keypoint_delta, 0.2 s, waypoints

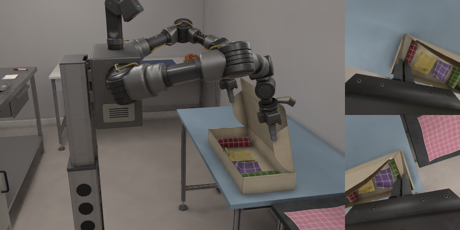R 390 536 1232, 25 97 4, 6 3 -100, 2. L 306 536 1715, 25 97 5, 29 -3 -96, 2. Base. Camera 776, 0 34 94, 100 1 0

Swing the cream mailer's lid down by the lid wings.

R484510498512497506513497497 L485509498512496497509497505 B500500500
